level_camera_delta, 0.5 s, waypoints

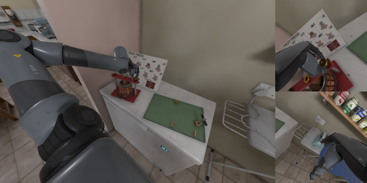R 586 223 -47, 0 100 0, 67 0 75, 96, tips 17 -13 122, 29 106 123, 6 107 125, -18 107 121. L -23 387 561, 0 100 -1, -49 -1 -87, 13, tips 18 -25 124, 25 -67 125, 6 -44 64, -14 -42 56. Base. Head 42 43. Camera 588, 0 69 73, 100 0 0

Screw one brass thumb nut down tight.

R500500500 L500500500500500500515t500509500i501491500m500500506r500502506
